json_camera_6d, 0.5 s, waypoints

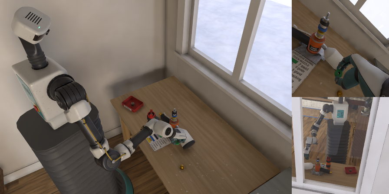R 182 263 1324, 5 75 66, 87 -37 34, 21, tips 15 29 124, 24 66 125, 6 66 125, -10 42 56, -22 42 51. Base. Camera 1213, -5 -75 -66
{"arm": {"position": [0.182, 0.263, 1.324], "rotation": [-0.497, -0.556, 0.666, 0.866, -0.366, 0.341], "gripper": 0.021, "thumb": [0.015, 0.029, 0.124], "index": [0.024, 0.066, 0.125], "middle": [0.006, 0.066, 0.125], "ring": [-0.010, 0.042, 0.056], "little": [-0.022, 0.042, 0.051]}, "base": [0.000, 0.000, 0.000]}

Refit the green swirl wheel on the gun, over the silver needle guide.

{"arm": {"position": [0.178, 0.131, 1.335], "rotation": [-0.499, -0.556, 0.665, 0.865, -0.365, 0.343], "gripper": 0.007, "thumb": [0.016, 0.042, 0.121], "index": [0.023, 0.060, 0.124], "middle": [0.006, 0.060, 0.123], "ring": [-0.010, 0.043, 0.056], "little": [-0.021, 0.042, 0.051]}, "base": [0.000, 0.000, 0.000]}
